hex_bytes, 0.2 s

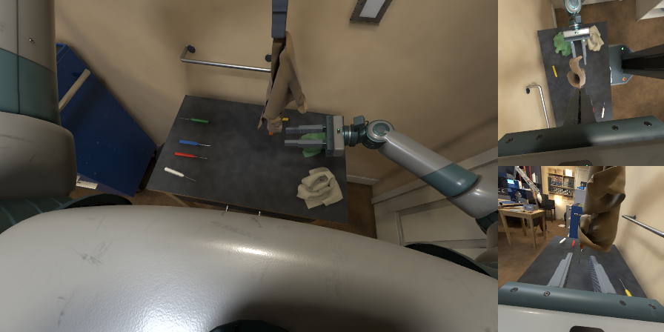R 135 530 350, -95 26 15, 16 0 99, 40. L 55 203 372, 8 100 -2, -15 -1 -99, 2. Base. Camera 1469, 0 91 41, 100 0 0

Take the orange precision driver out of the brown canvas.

8027FC821800800800AFE800800800800800800F91800800800
